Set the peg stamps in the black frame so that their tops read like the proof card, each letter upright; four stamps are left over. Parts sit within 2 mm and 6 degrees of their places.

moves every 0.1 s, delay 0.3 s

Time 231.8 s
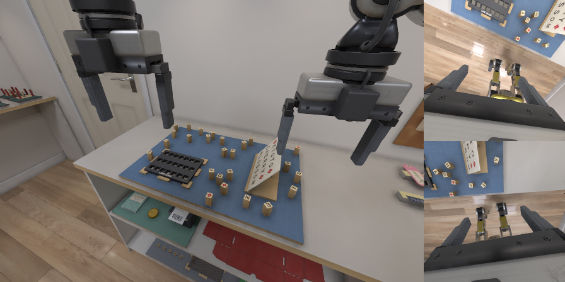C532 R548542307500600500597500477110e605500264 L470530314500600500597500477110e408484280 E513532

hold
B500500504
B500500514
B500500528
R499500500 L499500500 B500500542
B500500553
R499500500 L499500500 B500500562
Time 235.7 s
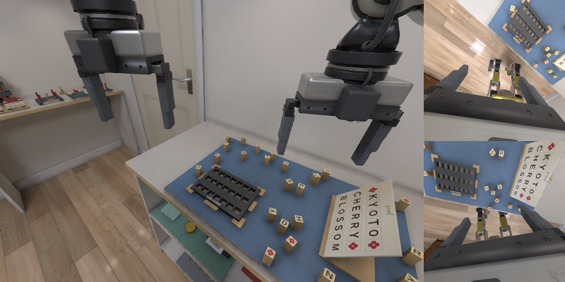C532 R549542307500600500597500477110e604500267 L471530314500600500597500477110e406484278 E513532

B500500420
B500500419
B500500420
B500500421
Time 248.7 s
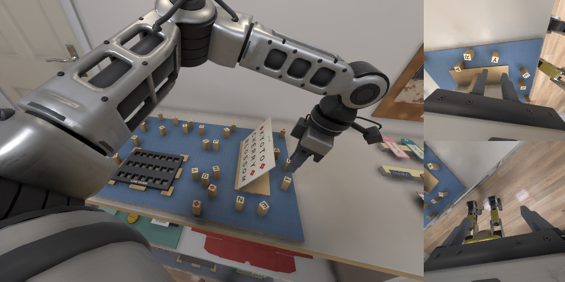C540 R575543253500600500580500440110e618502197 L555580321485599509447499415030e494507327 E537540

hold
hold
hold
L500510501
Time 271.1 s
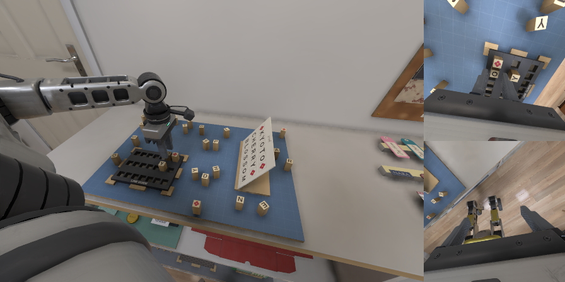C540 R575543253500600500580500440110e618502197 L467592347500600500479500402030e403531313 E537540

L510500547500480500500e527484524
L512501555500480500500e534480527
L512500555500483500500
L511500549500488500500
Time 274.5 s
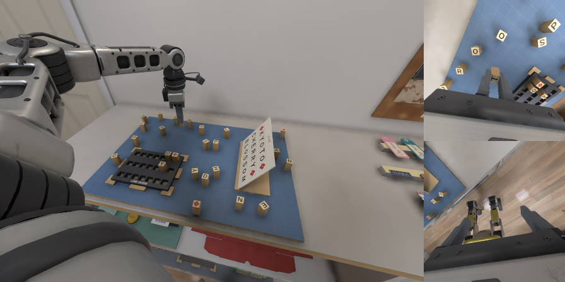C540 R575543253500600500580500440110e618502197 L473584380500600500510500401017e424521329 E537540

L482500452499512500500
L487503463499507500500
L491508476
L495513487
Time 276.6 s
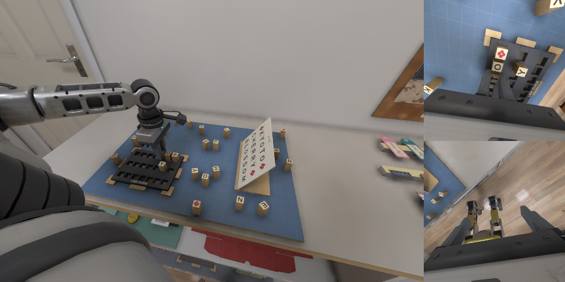C540 R575543253500600500580500440110e618502197 L461597348500600500479500402017e401533309 E537540

L500501500500500500513
hold
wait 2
L500499500
L500494500
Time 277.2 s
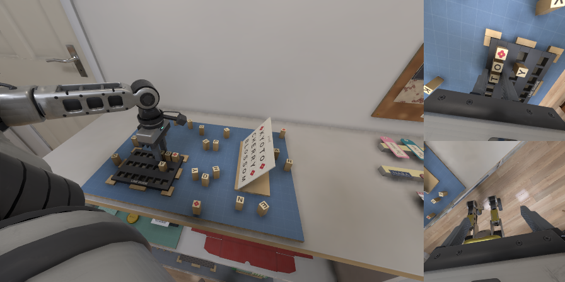C540 R575543253500600500580500440110e618502197 L461598348500600500479500402030e401533309 E537540

L500488500
L500483500
L500480501500501500500
L503482507500505500500
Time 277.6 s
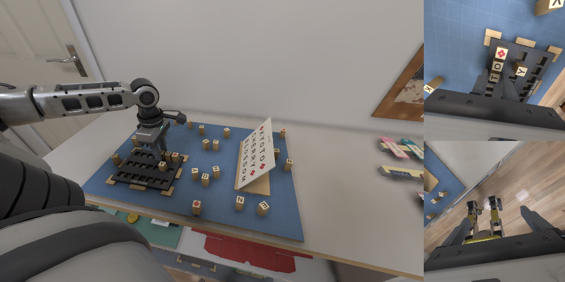C540 R575543253500600500580500440110e618502197 L461596348500600500479500402030e401533309 E537540

L506487515500511500500
L511494527500521500500
L515498537500529500500
L518500546500536501500e532480530
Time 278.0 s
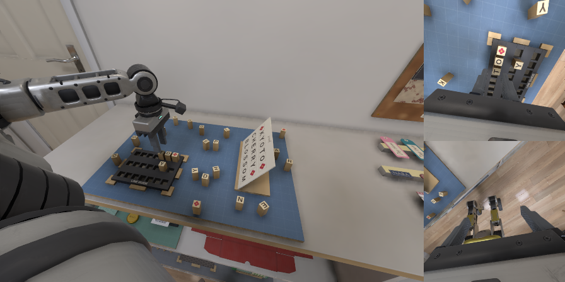C540 R575543253500600500580500440110e618502197 L462588351500600500473500404030e401532310 E537540

L520501551501539501500e539477531
L521500554501537500500
L520499554501531500500
L518500548500522499500
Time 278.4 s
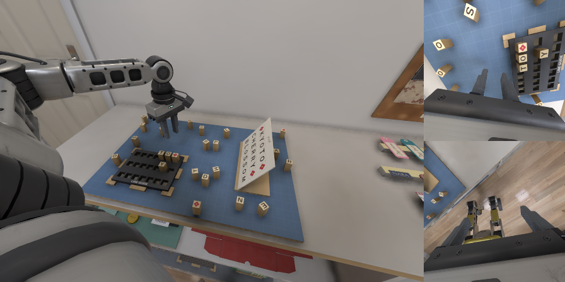C540 R575544253500600500580500440110e618502197 L469588368500600499433499426030e411527321 E537540

L515502540501514499500
L511506528501507500500
L506509517
L502508508
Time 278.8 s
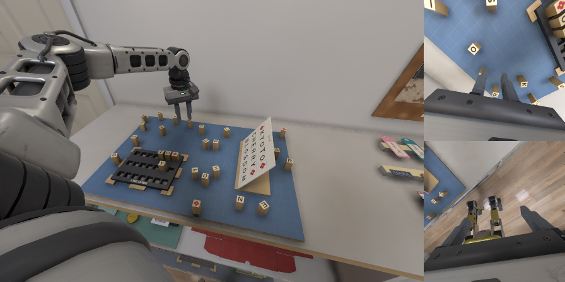C540 R575542253500600500580500440110e618501197 L477587390500600499409500459030e431521333 E537540

R500500500 L501505503
hold
hold
hold
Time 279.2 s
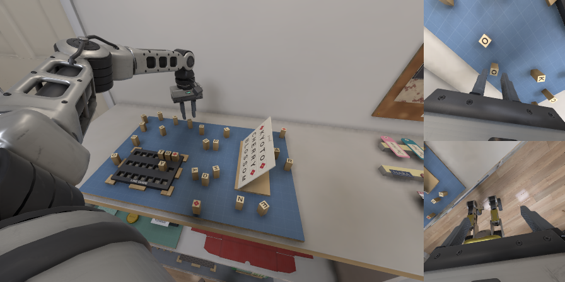C540 R575543253500600500580500440110e618501197 L479590396500600500407500463030e441523336 E537540

L499505500
L499511500500499500500
L500515500
L500514500
L500510500
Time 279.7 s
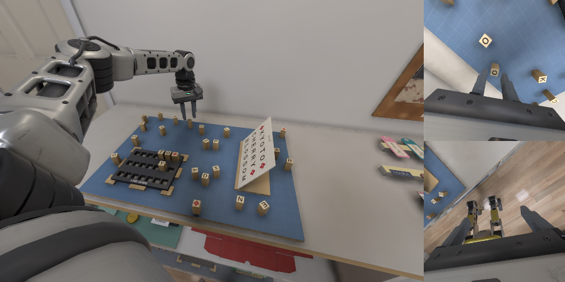C540 R575543254500600500580500440110e618501197 L480591397500600500407500463030e441523336 E537540

L500505500500500500470
L501502500
hold
hold
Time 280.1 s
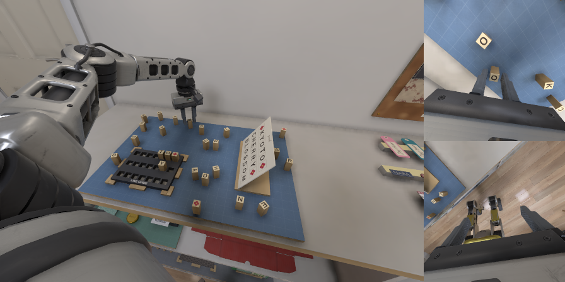C540 R575543254500600500580500440110e618501197 L479597396500600500408500462030e442526337 E537540

L500499500
L500493500
L500484500e499490499
L500476500
L499472499
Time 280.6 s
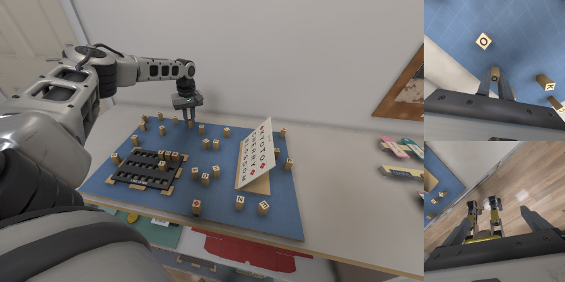C540 R575543253500600500580500440110e618501197 L479597396500600500408500462017e442526337 E537540

L496477493500495500500
L492486485500488500500
L486494474500479500500
L481498464499471500500
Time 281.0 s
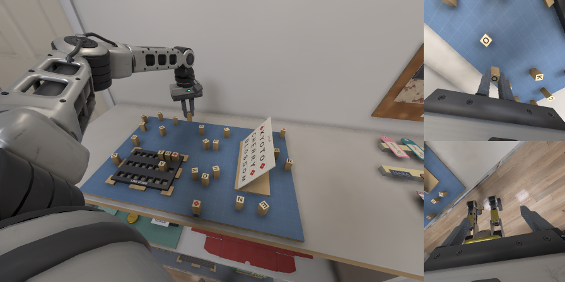C540 R575543254500600500580500440110e618502197 L479586396500600500408500461017e441522336 E537540

L476500455499465500500
L474500449499461500500e451511471
L473500447499463500500e453516466
L473500448499469500500
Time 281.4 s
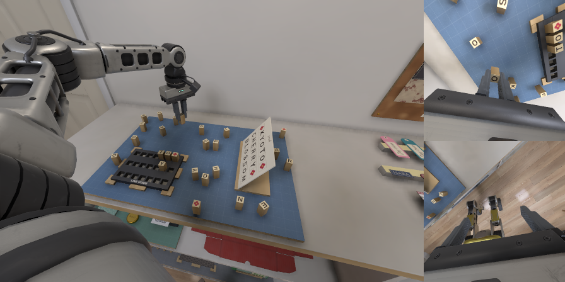C540 R575543254500600500580500440110e618502197 L472584383500600500428500431017e427520331 E537540

L475501453499478500500
L479501461499486500500
L485505473
L491510484499498501500
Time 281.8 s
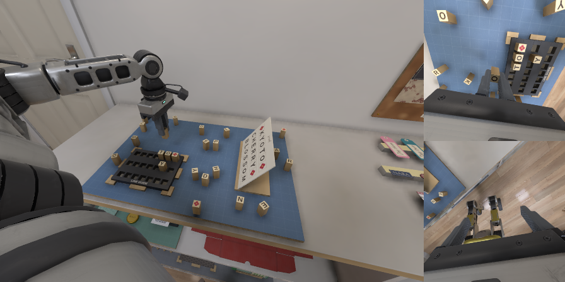C540 R575543253500600500580500439110e618502197 L461584360500600501470501405017e407528316 E537540

L496517492
L499520497
L499515500
L500508501
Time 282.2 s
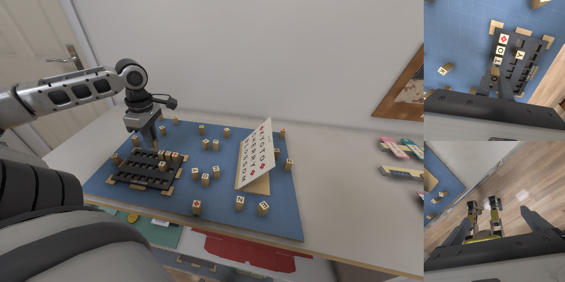C540 R575543254500600500580500440110e618502197 L455586350500600500479500402017e398536306 E537540

L500504500
hold
L500500500
hold
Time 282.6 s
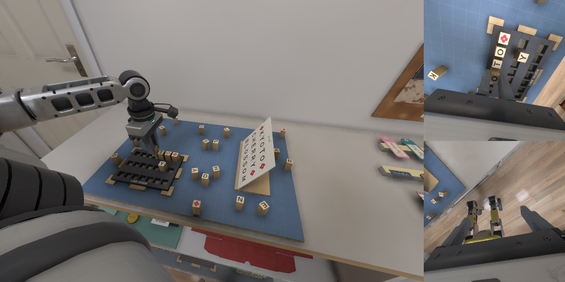C540 R575543254500600500580500440110e618502197 L455593350500600500479500402017e398536305 E537540

hold
L500501500
L500502500
L500505500500501500500
L500508500
L500510500
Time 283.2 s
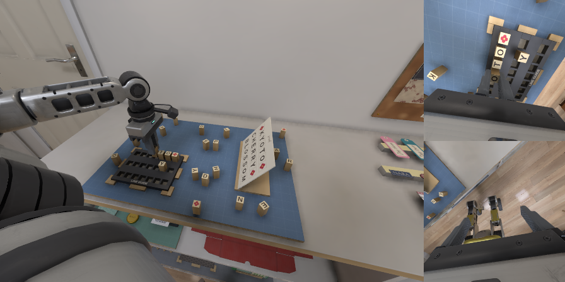C540 R575543254500600500580500440110e618502197 L455593350500600500479500402017e398536305 E537540

L500510500
L500506500
hold
hold
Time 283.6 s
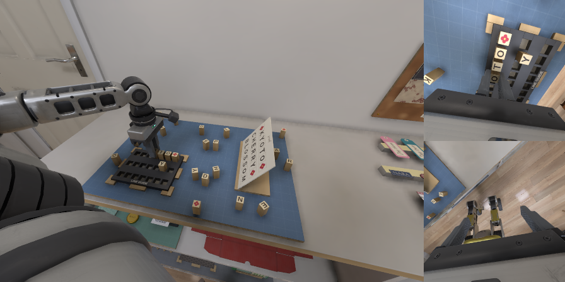C540 R575543254500600500580500440110e618502197 L455596350500600500478500402017e398536306 E537540

L500501500500500500513
hold
hold
hold
L500497500
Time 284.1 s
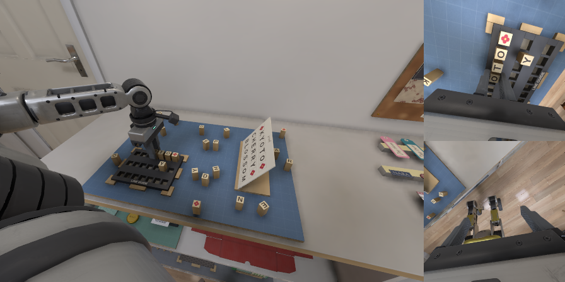C540 R575543254500600500580500440110e618502197 L455597350500600500478500402021e398536306 E537540

L500492500
L500486500
L500480500
L502480499500497500500
L505484497500492500500
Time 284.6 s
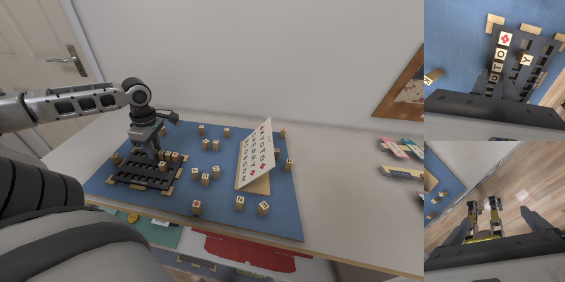C540 R575543254500600500580500440110e618502197 L455596350500600500478500402030e398536306 E537540

L510490494500484500500
L516497491500475500500
L521500488500468500500
L525500486500462500500
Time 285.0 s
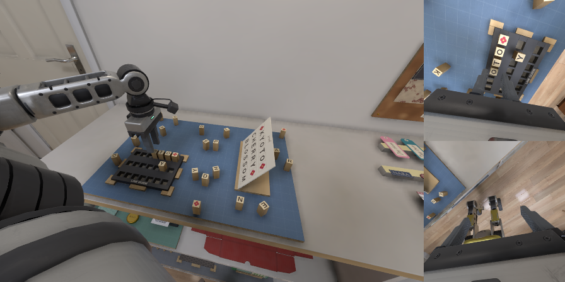C540 R575543254500600500580500440110e618502197 L456588349500600500484500401030e398535306 E537540

L526500485500459500500
L526501484500458499500
L527500484499458499500
L527500485499458499500
